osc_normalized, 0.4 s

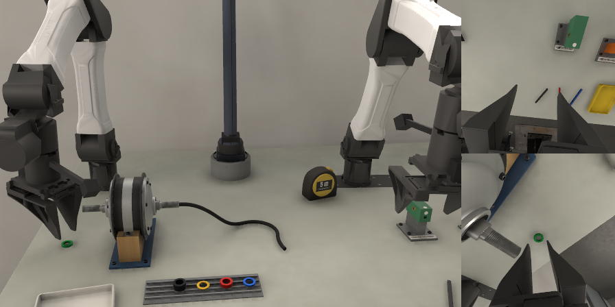R 315 -306 32, -2 -7 -100, 87 -50 2, 32. L 397 296 111, -1 -3 -100, 2 100 -3, 75. Camera 1006 -24 438, -93 2 -36, 3 100 0

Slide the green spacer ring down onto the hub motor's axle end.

[0.004, 0.000, -0.068, 0.005, 0.018, 0.003, 0.15, 0.000, 0.000, 0.000, 0.000, 0.000, 0.000, -1.00]
